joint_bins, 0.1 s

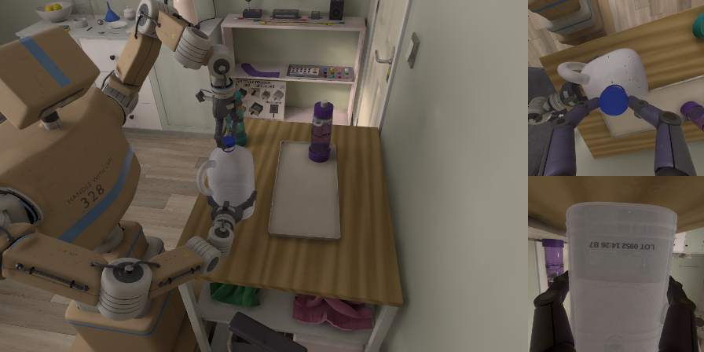R joints 79 10 -109 73 6 29 -16, 415 142 85, -10 97 -21, -100 -10 0, 126, tips 0 -69 147, 0 76 145. L joints 150 8 -131 86 -67 58 55, 408 181 266, -1 0 -100, 23 97 0, 35, tips 0 23 145, 0 -29 146. Torso joints 392. Base. Camera 659 -613 847, -14 74 -66, 99 16 -3

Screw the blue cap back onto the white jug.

128 128 128 128 128 128 128 230 128 128 128 128 128 128 128 128 129 127 125 128 85 41 128 128 128 128 128 128 128 128 128 128
